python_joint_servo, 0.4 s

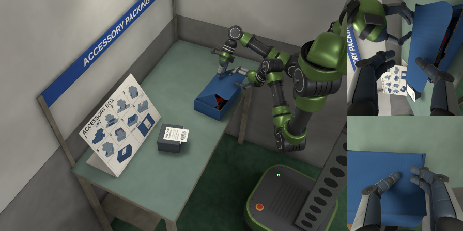R joints -6 20 91 41 -100 95, 602 -91 969, 17 3 -98, 16 -99 0, 21, tips 0 -20 145, 12 19 147, -12 18 146. L joints -48 -2 119 -19 -99 43, 489 -34 1031, 91 2 -42, -42 -1 -91, 42, tips 0 30 145, 12 -29 147, -12 -28 146. Torso joints 701. Base. Camera -55 1149 2259, 41 -50 -76, -81 -58 -5
right.servo_j([-0.107, 0.346, 1.588, 0.724, -1.747, 1.651])
right.gripper.move(0.021)
right.move_thumb(0.000, -0.020, 0.145)
right.move_index(0.012, 0.019, 0.147)
right.move_middle(-0.012, 0.018, 0.146)
left.servo_j([-0.837, -0.030, 2.073, -0.337, -1.733, 0.755])
left.gripper.move(0.042)
left.move_thumb(0.000, 0.030, 0.145)
left.move_index(0.012, -0.029, 0.147)
left.move_middle(-0.012, -0.028, 0.146)
torso.move(0.701)
base.move(0.000, 0.000, 0.000)

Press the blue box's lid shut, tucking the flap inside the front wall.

right.servo_j([-0.099, 0.340, 1.588, 0.728, -1.750, 1.645])
right.gripper.move(0.022)
right.move_thumb(0.000, -0.019, 0.145)
right.move_index(0.012, 0.018, 0.147)
right.move_middle(-0.012, 0.020, 0.147)
left.servo_j([-0.798, -0.004, 1.973, -0.272, -1.705, 0.752])
